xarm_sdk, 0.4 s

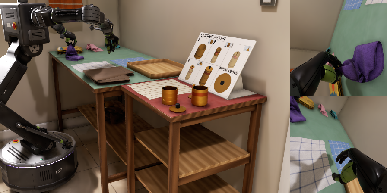R 464 -280 895, 7 5 -100, 87 49 8, 39, tips 15 20 125, 24 74 126, 6 74 125, -10 41 66, -21 39 59. L 466 208 882, 22 48 -85, -94 34 -5, 4, tips 16 -40 122, 25 -60 126, 5 -59 124, -10 -43 56, -22 -41 51. Base. Camera -856 -1862 1243, 69 66 -31, 69 -72 -1
right.set_servo_cartesian([463.8, -279.7, 895.2, 175.3, -0.6, 119.7])
right.set_gripper_position(347)
right.move_thumb(14.6, 19.6, 124.5)
right.move_index(24.0, 73.9, 125.7)
right.move_middle(6.2, 73.6, 125.2)
right.move_ring(-9.8, 40.6, 65.8)
right.move_little(-21.5, 39.2, 59.4)
left.set_servo_cartesian([465.7, 207.6, 882.3, -176.5, 32.1, -108.2])
left.set_gripper_position(39)
left.move_thumb(16.4, -40.1, 122.0)
left.move_index(24.6, -60.0, 125.6)
left.move_middle(5.5, -59.0, 124.4)
left.move_ring(-10.0, -43.3, 55.8)
left.move_little(-21.7, -41.4, 50.8)
base.move(0.0, 0.0, 0.0)

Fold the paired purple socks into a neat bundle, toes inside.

right.set_servo_cartesian([463.6, -278.9, 895.5, 175.3, -0.7, 119.7])
right.set_gripper_position(350)
right.move_thumb(14.6, 19.7, 124.5)
right.move_index(24.1, 73.8, 125.7)
right.move_middle(6.2, 74.1, 125.2)
right.move_ring(-9.8, 40.7, 65.9)
right.move_little(-21.3, 39.2, 59.4)
left.set_servo_cartesian([455.5, 178.7, 873.7, -173.1, 40.2, -104.4])
left.set_gripper_position(0)
left.move_thumb(18.1, -60.3, 112.6)
left.move_index(21.4, -44.4, 119.5)
left.move_middle(5.1, -47.2, 118.4)
left.move_ring(-10.1, -43.6, 55.6)
left.move_little(-20.9, -40.5, 51.5)
